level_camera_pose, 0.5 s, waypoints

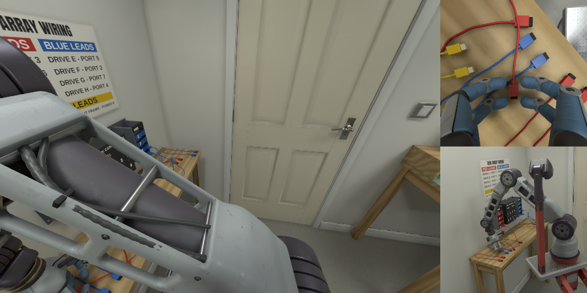R -397 575 177, 19 97 15, 62 0 -78, 20, tips 18 -18 131, 18 18 130, -18 18 130, -18 -18 131. Base. Camera 1414, 0 51 86, 100 0 0
R401644294519597515562500422020t500500500i500500500m500500500r500500500 B500500500

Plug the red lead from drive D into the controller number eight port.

R404646296519597515562500422020t500499500r500499500
